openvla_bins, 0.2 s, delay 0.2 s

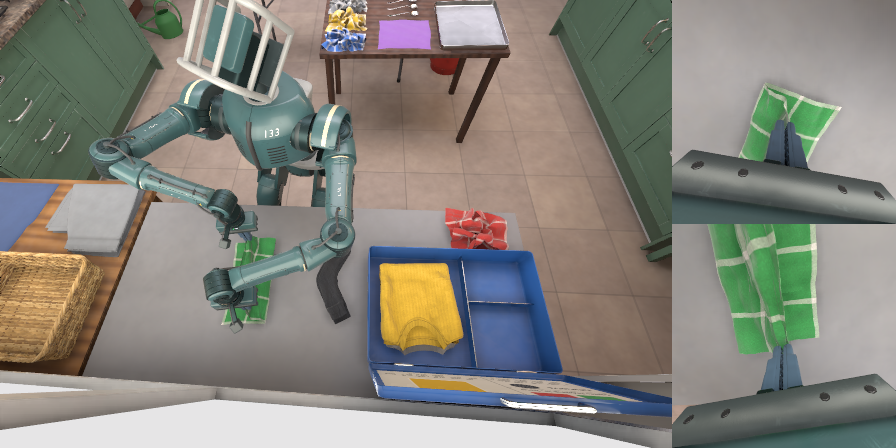R -289 42 986, 5 46 88, -99 12 0, 2. L -263 239 883, 4 46 89, -99 12 -2, 2. Base. Camera 1725, -5 -46 -89

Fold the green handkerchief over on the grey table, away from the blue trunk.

121 133 135 128 128 128 4 122 132 135 128 128 128 0 128 128 128
